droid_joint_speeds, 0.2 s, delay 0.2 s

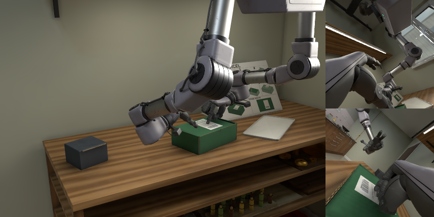R joints -11 -4 91 71 -79 -102, 311 -16 90, 13 58 -81, 5 81 59, 0, tips 21 44 80, 21 48 125, 5 44 74, -11 40 66, -27 37 59. L joints -19 25 85 132 -95 -103, 209 159 198, -4 -94 -34, -16 34 -93, 96, tips 15 12 123, 26 -106 124, 5 -106 126, -11 -40 66, -27 -38 60. Torso joints 610. Base. Camera -578 1000 525, 73 -63 -27, -66 -75 -3

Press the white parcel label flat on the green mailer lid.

[-0.15, -0.01, 0.04, 0.01, 0.03, -0.12, 1.00, 0.000, 0.000, 0.000, 0.000, -0.006, -0.001, 0.000, 0.000, 0.000, 0.000, 0.000, 0.000, 0.000, 0.000, 0.000, 0.02, 0.00, -0.01, 0.00, 0.00, 0.00, 0.00, 0.000, 0.000, 0.000, 0.000, 0.000, 0.000, 0.000, 0.000, 0.000, 0.000, 0.000, 0.000, 0.000, 0.000, 0.000, 0.000, 0.000, 0.000, 0.00]
